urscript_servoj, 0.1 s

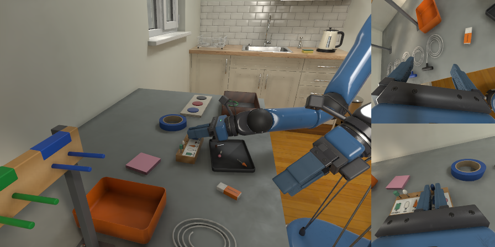R joints -30 19 77 -55 -45 -120, 701 -5 47, 94 -12 -32, -13 -99 0, 14. L joints 16 -3 139 2 -88 120, 497 331 136, 72 18 -67, -43 -65 -63, 94. Torso joints 635. Camera 642 657 409, 11 -89 -44, -99 -13 0
servoj([-0.5244, 0.3386, 1.3455, -0.9653, -0.7780, -2.0993]) # right
rq_move(217) # right
servoj([0.2875, -0.0478, 2.4186, 0.0330, -1.5383, 2.0995]) # left
rq_move(0) # left
set_torso([0.635])

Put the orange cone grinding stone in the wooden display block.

servoj([-0.5412, 0.3083, 1.4467, -0.9173, -0.8493, -2.1481]) # right
servoj([0.3067, -0.0353, 2.3950, 0.1858, -1.5911, 2.0838]) # left
rq_move(43) # left
